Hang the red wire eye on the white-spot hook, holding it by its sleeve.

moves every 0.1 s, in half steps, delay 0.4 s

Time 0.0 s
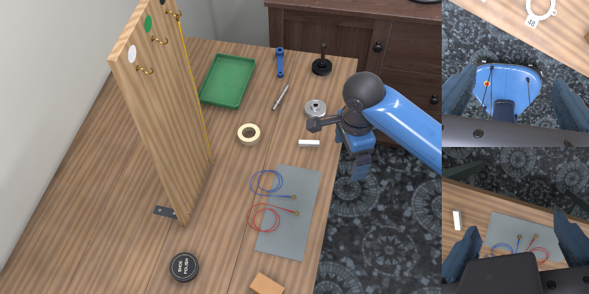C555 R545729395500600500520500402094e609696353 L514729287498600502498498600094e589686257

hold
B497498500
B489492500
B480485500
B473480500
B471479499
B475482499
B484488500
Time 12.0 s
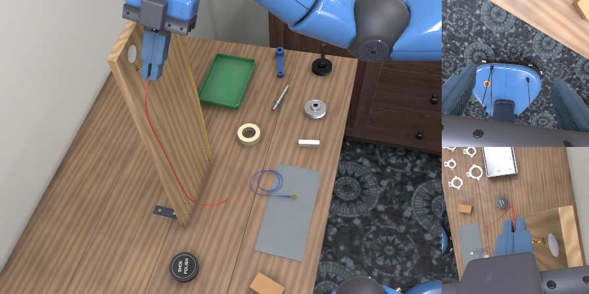C555 R457627374469586459406480528003e541620383 L528729300498600502498498600094e602686270

hold
hold
hold
hold
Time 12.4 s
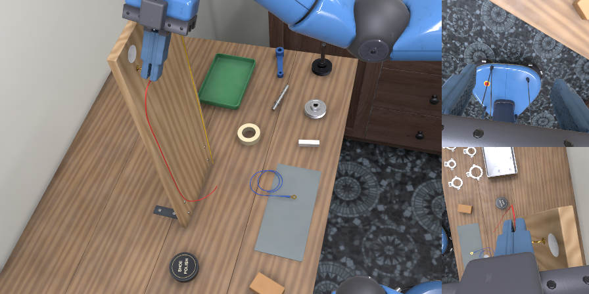C555 R457627374469586459406480528003e541620383 L528729300498600502498498600094e602686270

hold
hold
hold
hold
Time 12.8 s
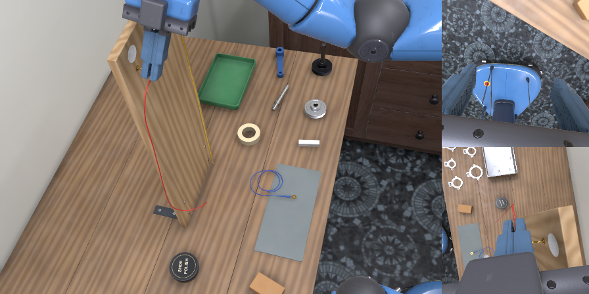C555 R457627374469586459406480528003e541620383 L528729300498600502498498600094e602686270

hold
hold
hold
hold
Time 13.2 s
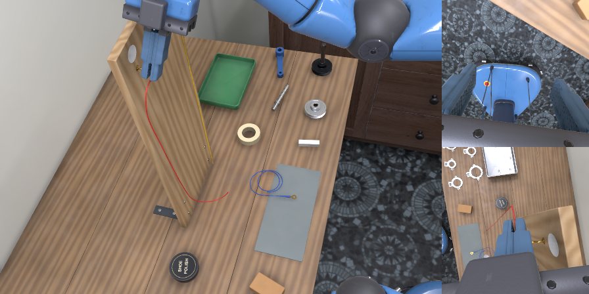C555 R457627374469586459406480528003e541620383 L528729300498600502498498600094e602686270

hold
hold
hold
hold
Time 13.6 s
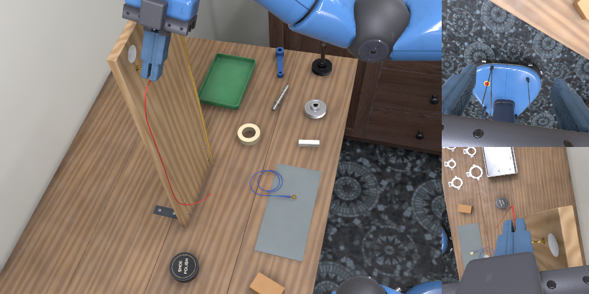C555 R457627374469586459406480528003e541620383 L528729300498600502498498600094e602686270

hold
hold
hold
hold
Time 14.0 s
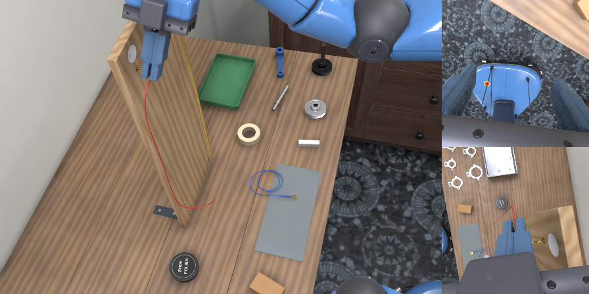C555 R457627374469586459406480528003e541620383 L528729300498600502498498600094e602686270

hold
hold
hold
hold
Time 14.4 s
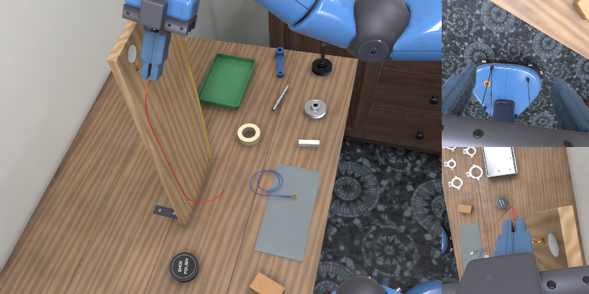C555 R457627374469586459406480528003e541620383 L528729300498600502498498600094e602686270

hold
hold
hold
hold
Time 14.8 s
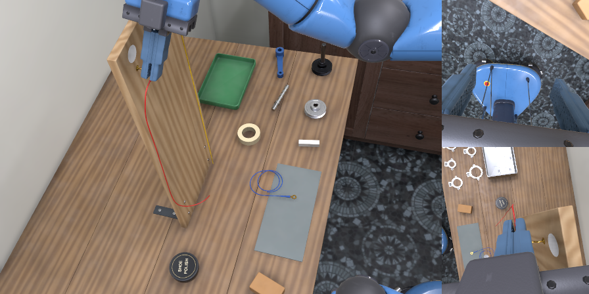C555 R457627374469586459406479528003e541620383 L528729300498600502498498600094e602686270

hold
hold
hold
hold
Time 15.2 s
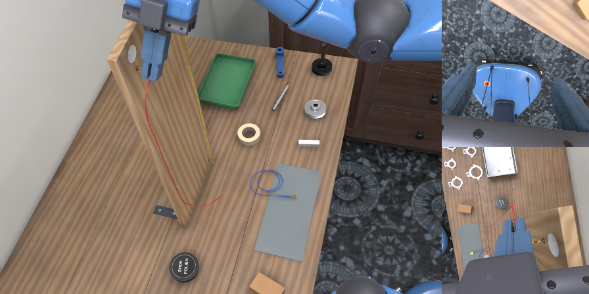C555 R457627374469586459406480528003e541620383 L528729300498600502498498600094e602686270

hold
hold
hold
hold
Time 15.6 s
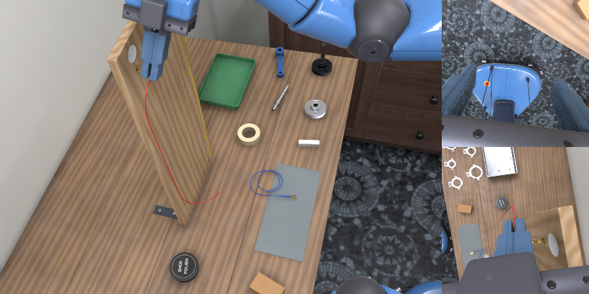C555 R457627374469586459406480528003e541620383 L528729300498600502498498600094e602686270

hold
hold
hold
hold
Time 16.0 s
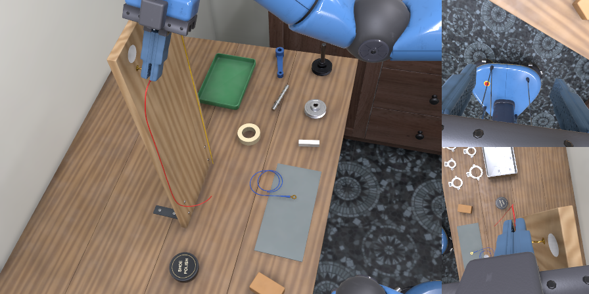C555 R457627374469586459406480528003e541620383 L528729300498600502498498600094e602686270

hold
R492498503499502496500
R485498503498502490500
R485500503496502488500
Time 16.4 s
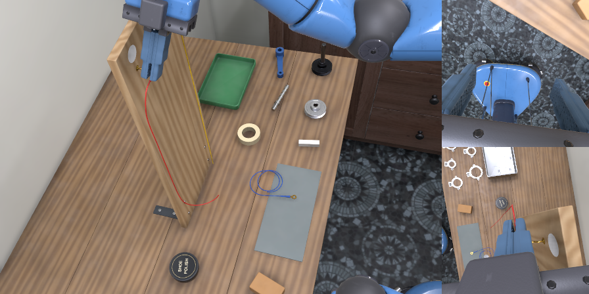C555 R457627374469586459406480528003e541620383 L528729300498600502498498600094e602686270

R488502504496504491500
R493502505497504492500
R497502502498502494500
R500502500
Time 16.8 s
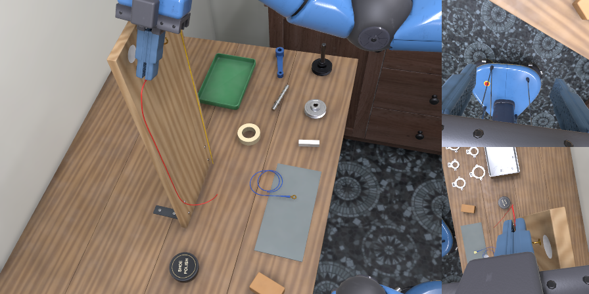C555 R455627375473587458406485529003e540614383 L528729300498600502498498600094e602686270

R500502500
R502506499
R504506499502498503500
R504508499503494508500
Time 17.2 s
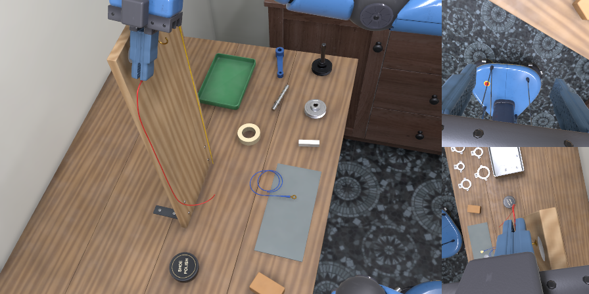C555 R453628375477587457406491532003e540605383 L528729300498600502498498600094e602686270

R506508498504490509500
R506506498508484514500
R506506498508480519500
R508508497512478521500
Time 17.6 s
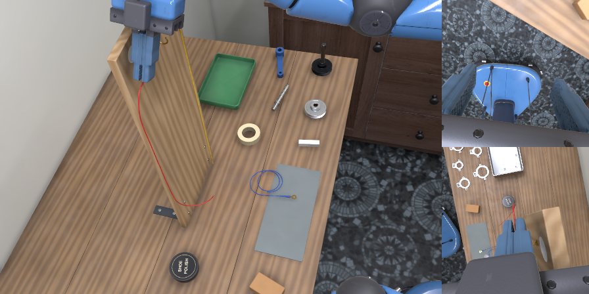C555 R454629375476587457405489530003e540607383 L528729300498600502498498600094e602686270

R507508500513476522500
R504506499515476521500
R504506499516476520500
R504506499517476520500
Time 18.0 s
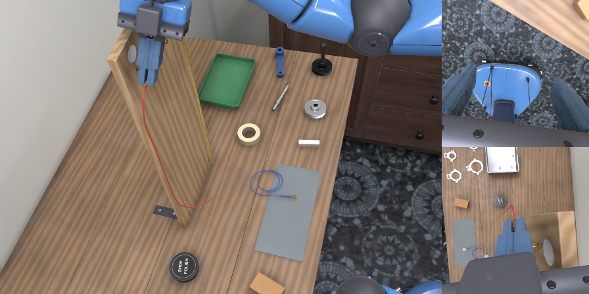C555 R455631375470586460405473515003e541619383 L528729300498600502498498600094e602686270

R506506501518476519500
R506506501518478519500
R503506500520478518500
R502508503521478517500
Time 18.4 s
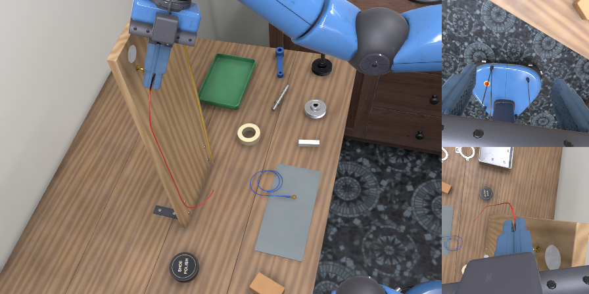C555 R456632375464586463409459496003e542626382 L528729300498600502498498600094e602686270

R504508502521478517500
R504508502523480518500
R501506502524480517500
R502506503526480516500
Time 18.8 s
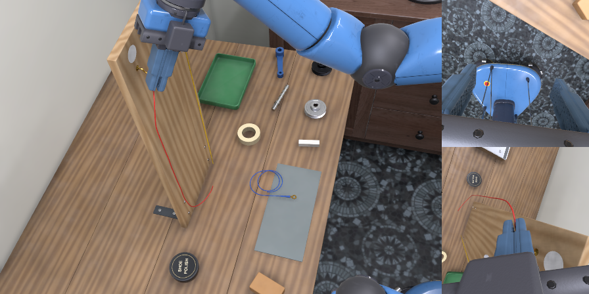C555 R457634375457585469418449474003e544632380 L528729300498600502498498600094e602686270

R501508504526482516500
R501508504526484516500
R501506504527484515500
R501506504529484514500
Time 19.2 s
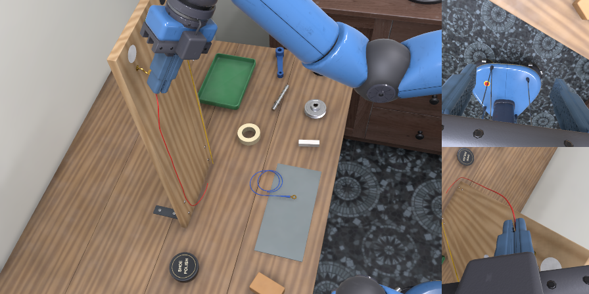C555 R457636376450583478433446449003e546640378 L528729300498600502498498600094e602686270

R499506506529484514500
R499506506529486514500
R497506507529488514500
R499506506526490513500
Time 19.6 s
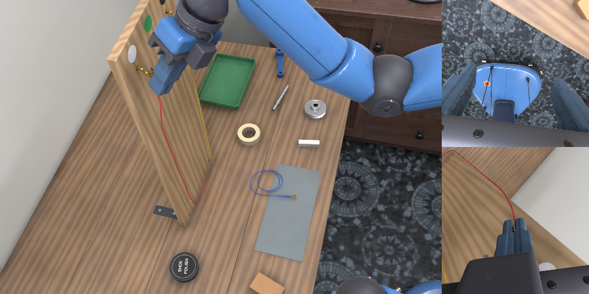C555 R457637377443581486445450433003e548644376 L528729300498600502498498600094e602686270

R499504506522492511500
R500502503515496507500
hold
hold
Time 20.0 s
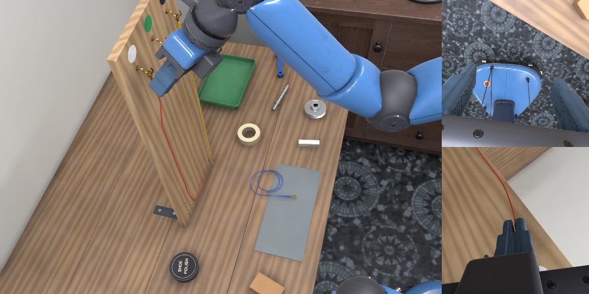C555 R457639378435576497458461418003e550650373 L528729300498600502498498600094e602686270

hold
R500498500500500500523
hold
hold
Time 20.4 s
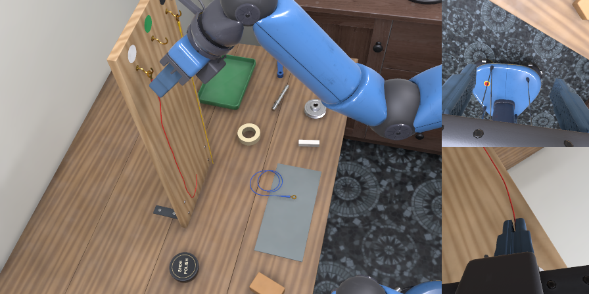C555 R457639379432573502462467414003e552654371 L528729300498600502498498600094e602686270

hold
hold
R501500502
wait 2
R509500496
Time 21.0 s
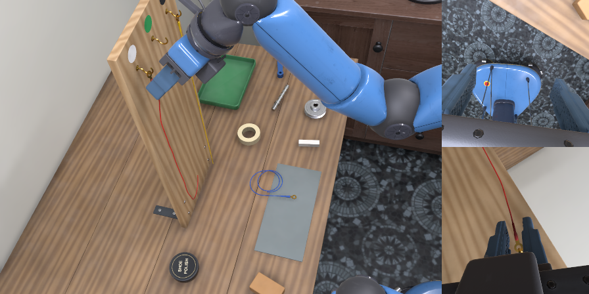C555 R456639379432573502462467414026e552653371 L528729300498600502498498600094e602686270

R524500493
R545504491500500503534
R562508491500500507500
R576518493504500512540
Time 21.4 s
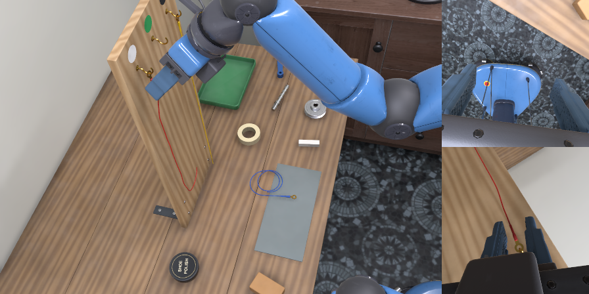C555 R457639379432573502462467414026e552653371 L528729300498600502498498600094e602686270

R585526499505500518540
R583532503508500521540
R573532510508500521540
R560528512507500520540
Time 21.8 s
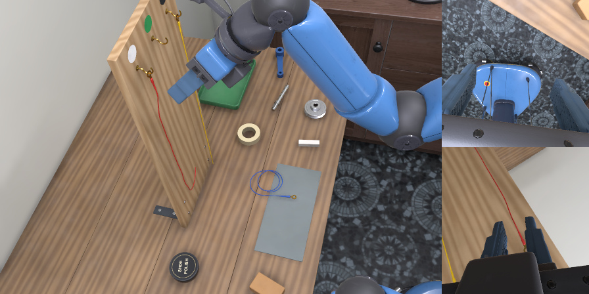C555 R467641377429570503463466414026e557660370 L528729300498600502498498600094e602686270

R544522511504500517526
R526516506502500510500
hold
R502502499
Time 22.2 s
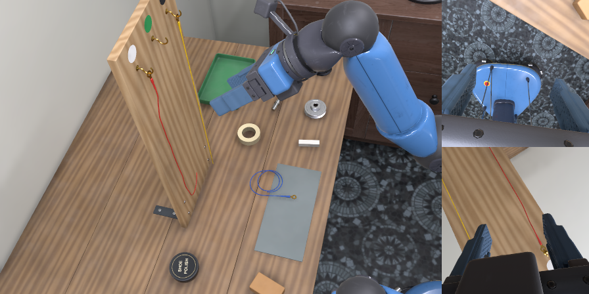C555 R484647378419558506468465412075e575678369 L528729300498600502498498600094e602686270

hold
hold
hold
hold
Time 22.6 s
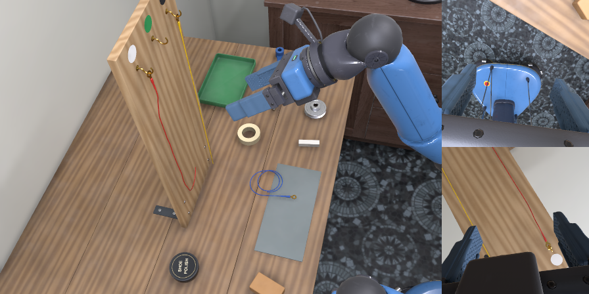C555 R489650380415552507471464411094e585685369 L528729300498600502498498600094e602686270

hold
hold
hold
hold
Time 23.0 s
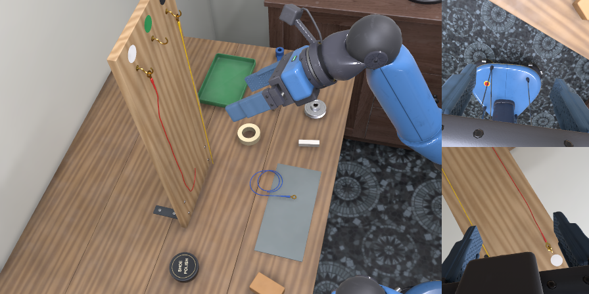C555 R489650379415553507471464411094e585685369 L528729300498600502498498600094e602686270

hold
hold
hold
hold
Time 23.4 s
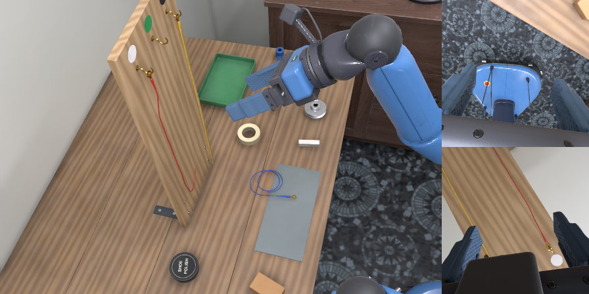C555 R489650379415553507471464411094e585685369 L528729300498600502498498600094e602686270

done
